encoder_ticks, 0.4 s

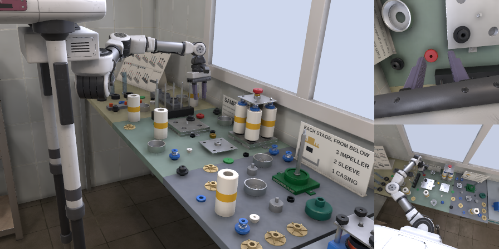R joints -62 103 98 77 67 82 -109, 797 212 125, 2 -15 -99, -99 -12 -1, 41. Torso joints 664. Base. Camera -38 -1109 588, 47 80 -36, 87 -49 4
1338,3218,3167,2929,2816,2975,805,41,664,0,0,2048

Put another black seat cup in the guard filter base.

1388,3191,3161,2774,2778,2960,717,41,664,0,0,2048
